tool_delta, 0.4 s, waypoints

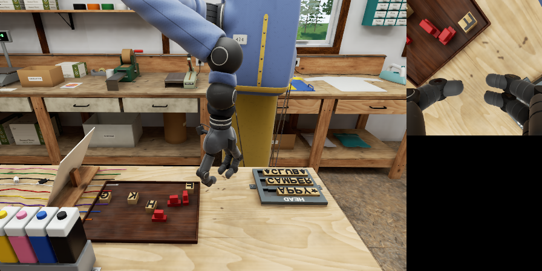R 47 453 623, 0 100 1, 70 -1 71, 32, tips 0 -28 159, 15 27 160, -15 27 160. Base. Camera 554, 0 44 90, 100 0 0

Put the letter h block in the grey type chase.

R565409510500500456499i500499500m500499500 B500500500
